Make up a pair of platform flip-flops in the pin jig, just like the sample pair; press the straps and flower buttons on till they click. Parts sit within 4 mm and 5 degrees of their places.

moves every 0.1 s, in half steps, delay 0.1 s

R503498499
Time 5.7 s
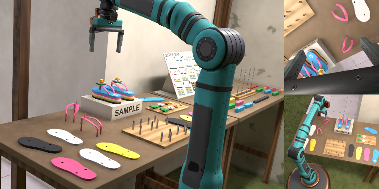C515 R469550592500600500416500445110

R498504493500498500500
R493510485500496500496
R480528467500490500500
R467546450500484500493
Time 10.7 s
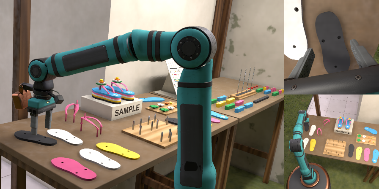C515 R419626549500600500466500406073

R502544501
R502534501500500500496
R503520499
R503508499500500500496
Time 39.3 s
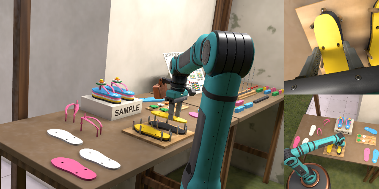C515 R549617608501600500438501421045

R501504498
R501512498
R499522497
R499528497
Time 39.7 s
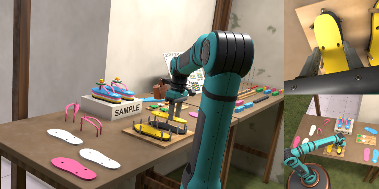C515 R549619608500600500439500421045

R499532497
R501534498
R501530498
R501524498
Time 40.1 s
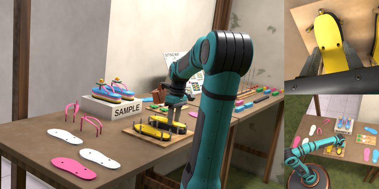C515 R549624608500600500439500421045

R501516498
R501510498
hold
R501500498500502500523
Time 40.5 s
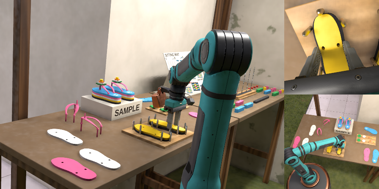C515 R549628608500600500439500421045

hold
hold
hold
hold
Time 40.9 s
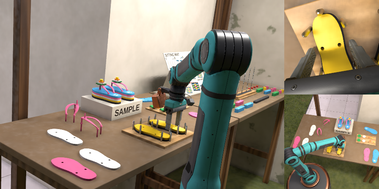C515 R549628608500600500438500422068

hold
R499484497
R496468494
R480450472
R461444443
R440450414
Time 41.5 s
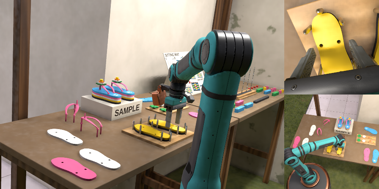C515 R548624608500600500438500422068

R429462398500498500503
R423476389
R420484386
R420490386
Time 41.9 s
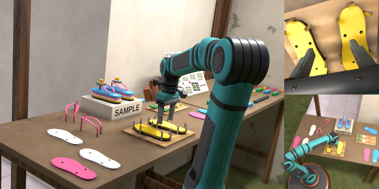C515 R537617591501600500438501421071

R417494387
R420498386
R420500386499500502503
R422502387
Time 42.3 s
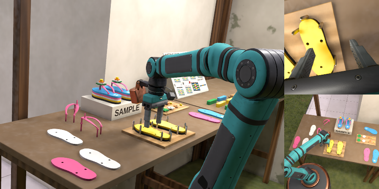C515 R521616569501600501438501421072

R421502390
R424506394
R426508394
R427510395
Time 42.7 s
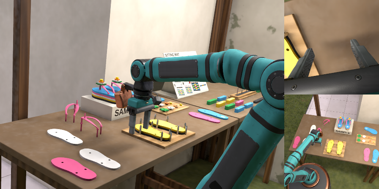C515 R509616553501600501439502421074

R425512396497498503500
R425514396
R425516396
R429518402
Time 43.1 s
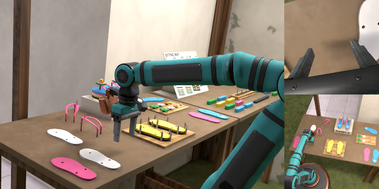C515 R496618535501600501439501421074

R439520416
R455520437
R471514457
R485508477
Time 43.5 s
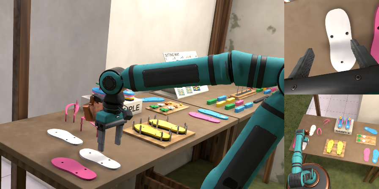C515 R485622520501600501439501421074

R493504489
hold
hold
hold
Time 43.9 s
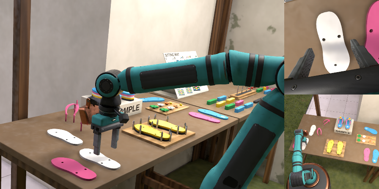C515 R483623517500600500439500421074

R501508498
R499518497500500500496
R498536499
R498544499500502500496
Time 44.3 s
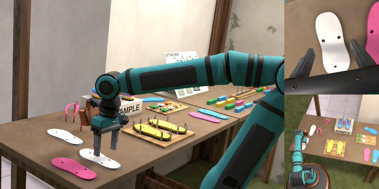C515 R483625517500600500439500421070

R500544500
R501532498502502501496
R503520499
R501510498502500501496
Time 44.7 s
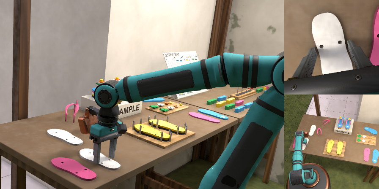C515 R483633517500600500438500421063

R501504498
R501502498500500500496
hold
R503500499500500500496
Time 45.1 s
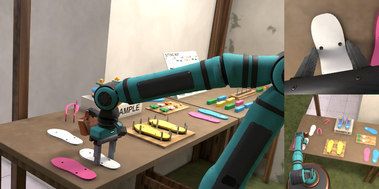C515 R483633517500600500438500421057

hold
R501498498500500500496
R500498500
R500492500500500500496
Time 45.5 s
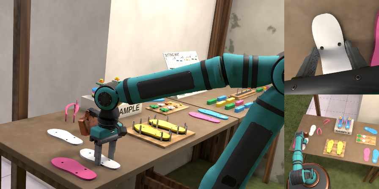C515 R483633517500600500438500421053

R502480501500500500506
R512464515500500500506
R527450537500500500506
R545444563500500500506
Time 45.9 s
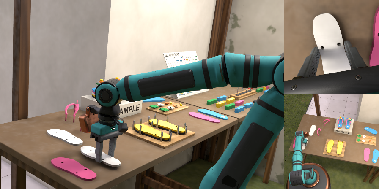C515 R484629519500600500438500421050

R562448582500500500506
R568454593503500499506
R573464599503500499506
R570470600503500499506
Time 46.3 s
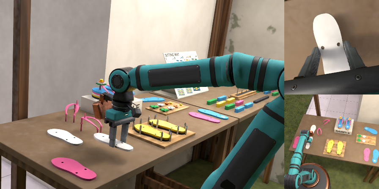C515 R494621532499600499438499421048

R572476601
R571478602503500497506
R573482605
R574486606503500497506
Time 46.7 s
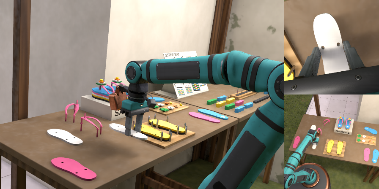C515 R506617550499600499438499421046

R576490608
R576492606
R574498606503500499506
R569502597
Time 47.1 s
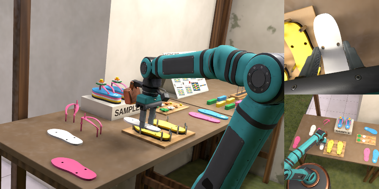C515 R519615569499600500438499421046

R558508581
R545510559
R527510537
R517508519501498498506
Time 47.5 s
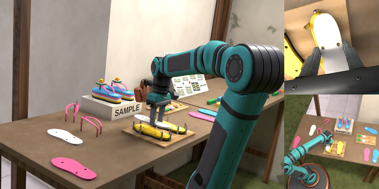C515 R529617583499600500438500421045

R506504506
hold
hold
R500504500502502501500
R500512500
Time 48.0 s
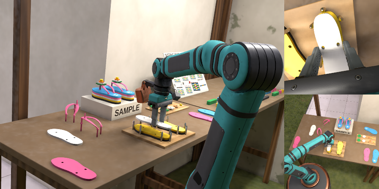C515 R530617584500600500439500421045

R500526500
R500534500
R500536500
R501530498
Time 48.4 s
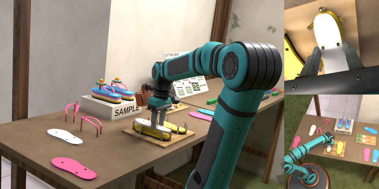C515 R530622584500600501438501422045

R501520498
R501512498
hold
R501502498500500500523
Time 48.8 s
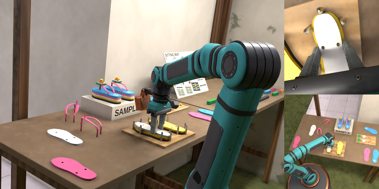C515 R530626584500600501438501422045

hold
hold
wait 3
R501486498
R496470499
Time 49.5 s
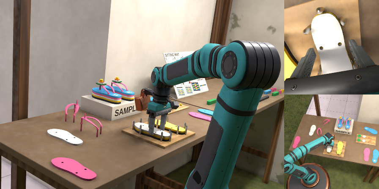C515 R530626584500600501438501421068

R477450492500502500500
R450438484
R418438475
R397448467500500500503
